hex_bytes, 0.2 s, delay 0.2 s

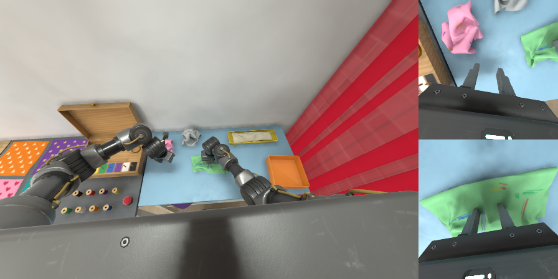R 11 824 363, 0 100 0, 100 0 4, 39. L -233 707 341, -2 97 25, 90 13 -42, 39. Base. Head -5 57. Camera 838, 0 84 54, 100 0 0

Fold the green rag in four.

800800800800800800B8A800800800800800800A5C800800800800800
